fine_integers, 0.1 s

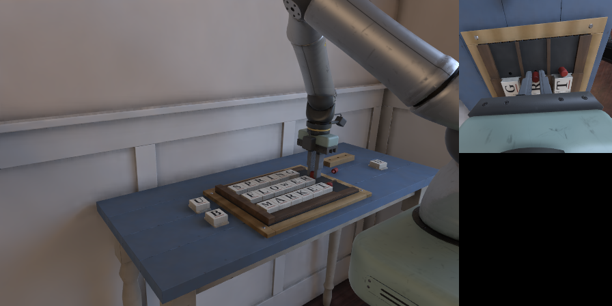R 470 -103 848, 0 0 -100, -100 -1 0, 14. Base. Camera -154 639 1212, 78 -55 -31, -57 -82 1
46971,-10317,84788,-22292,22085,-17,1429,0,0,0

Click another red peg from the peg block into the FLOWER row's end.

46971,-10317,84588,-22294,22085,-5,0,-5,14,1
